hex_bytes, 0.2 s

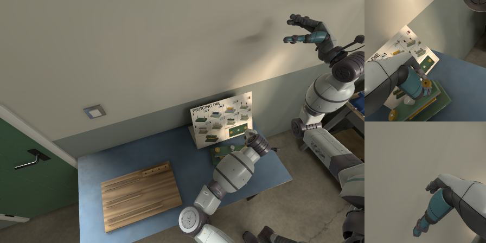R 414 415 701, -91 0 41, 41 -6 91, 119, tips 21 -14 152, 30 130 154, 6 130 155. L 360 1004 493, 0 100 0, -8 0 -100, 13, tips 22 -35 153, 23 -80 154, 9 -56 78. Base. Camera 1156, -2 83 55, 100 3 0

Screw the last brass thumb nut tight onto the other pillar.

8008008008008008000008008008008008008008008008007FE80D8167FB7F2800FFF800800800800800800800800800800800800
